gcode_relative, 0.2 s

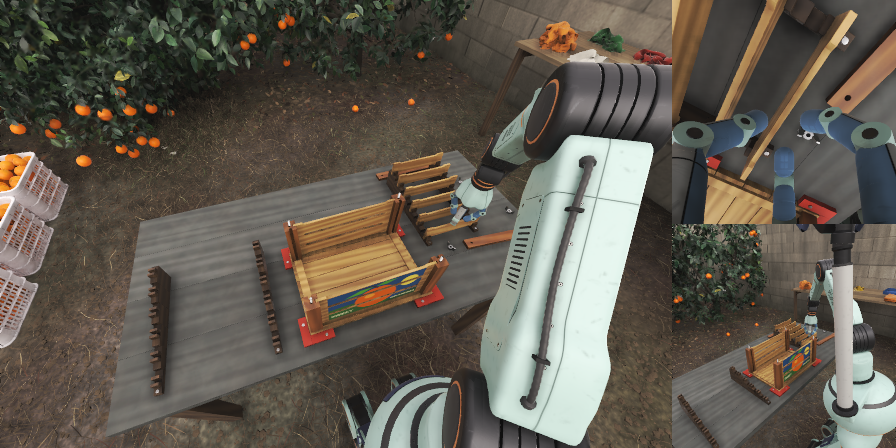R 419 -343 91, 7 0 -100, -100 0 -7, 32, tips 0 -24 147, 21 12 147, -20 12 147. Base. Head -18 52. Camera 44 186 721, 59 -20 -79, -32 -95 0

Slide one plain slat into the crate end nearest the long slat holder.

G91 G1 X0.2 Y0.7 Z-15.1 A-0.4 B0.2 C-0.1 S22.4
M100 (thumb) 0.0 4.8 0.0
M100 (index) -4.1 -2.0 0.0
M100 (middle) 3.9 -3.0 0.0
